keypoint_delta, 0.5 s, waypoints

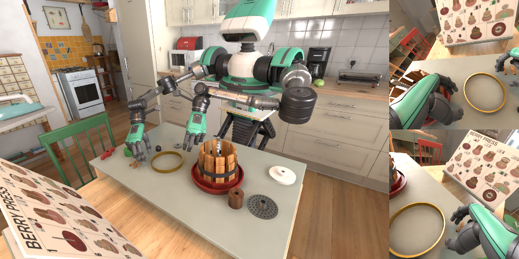R -218 445 645, 25 97 -6, -23 0 -97, 40, tips 15 19 125, 24 75 125, 6 74 125, -10 40 66, -21 39 59. L -38 391 642, -24 96 17, 7 -16 98, 40, tips 15 -19 124, 24 -74 125, 6 -75 126, -10 -40 66, -21 -39 60. Base. Camera 595, -1 45 89, 100 3 0

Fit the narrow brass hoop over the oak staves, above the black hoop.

R501502500498500496500500504t500500500i500499500m500500500r500500500l500500500 L496558511489511463504493453t500500500i499500500r500500500l500500500 B500500500
